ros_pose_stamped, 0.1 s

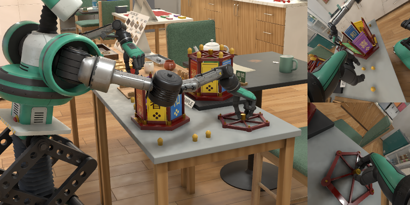R 742 -287 790, 1 0 -100, 97 -23 1, 14, tips 15 32 124, 24 61 125, 6 60 125, -10 40 61, -21 40 55. L 500 152 915, -1 0 -100, -11 99 0, 20, tips 15 -23 124, 15 -71 126, 6 -44 74, -10 -41 66, -22 -39 60. Base. Camera -449 -1445 1398, 52 79 -32, 83 -56 -3
right_pose: {position: {x: 0.7415, y: -0.2875, z: 0.7895}, orientation: {x: 0.784, y: 0.621, z: 0.003, w: 0.002}}
right_gripper: {position: 0.0137}
right_thumb: {thumb_x: 0.0154, thumb_y: 0.0321, thumb_z: 0.1242}
right_index: {index_x: 0.0239, index_y: 0.0612, index_z: 0.1254}
right_middle: {middle_x: 0.0056, middle_y: 0.0605, middle_z: 0.1252}
right_ring: {ring_x: -0.0100, ring_y: 0.0401, ring_z: 0.0613}
right_little: {little_x: -0.0209, little_y: 0.0399, little_z: 0.0553}
left_pose: {position: {x: 0.4999, y: 0.1517, z: 0.9153}, orientation: {x: 0.054, y: -0.999, z: -0.001, w: 0.003}}
left_gripper: {position: 0.0200}
left_thumb: {thumb_x: 0.0152, thumb_y: -0.0225, thumb_z: 0.1241}
left_index: {index_x: 0.0152, index_y: -0.0712, index_z: 0.1255}
left_middle: {middle_x: 0.0058, middle_y: -0.0438, middle_z: 0.0743}
left_ring: {ring_x: -0.0096, ring_y: -0.0405, ring_z: 0.0655}
left_little: {little_x: -0.0215, little_y: -0.0393, little_z: 0.0596}
base: {forward: 0.0000, left: 0.0000, turn_left: 0.000}

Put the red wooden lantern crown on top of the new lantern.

right_pose: {position: {x: 0.7415, y: -0.2875, z: 0.7898}, orientation: {x: 0.784, y: 0.621, z: 0.003, w: 0.002}}
right_gripper: {position: 0.0000}
right_thumb: {thumb_x: 0.0162, thumb_y: 0.0465, thumb_z: 0.1197}
right_index: {index_x: 0.0227, index_y: 0.0549, index_z: 0.1232}
right_middle: {middle_x: 0.0054, middle_y: 0.0530, middle_z: 0.1222}
right_ring: {ring_x: -0.0100, ring_y: 0.0401, ring_z: 0.0592}
right_little: {little_x: -0.0209, little_y: 0.0399, little_z: 0.0535}
left_pose: {position: {x: 0.4996, y: 0.1518, z: 0.9152}, orientation: {x: 0.054, y: -0.999, z: -0.001, w: 0.003}}
left_gripper: {position: 0.0201}
left_thumb: {thumb_x: 0.0153, thumb_y: -0.0224, thumb_z: 0.1241}
left_index: {index_x: 0.0149, index_y: -0.0714, index_z: 0.1255}
left_middle: {middle_x: 0.0062, middle_y: -0.0435, middle_z: 0.0739}
left_ring: {ring_x: -0.0097, ring_y: -0.0407, ring_z: 0.0648}
left_little: {little_x: -0.0214, little_y: -0.0393, little_z: 0.0597}
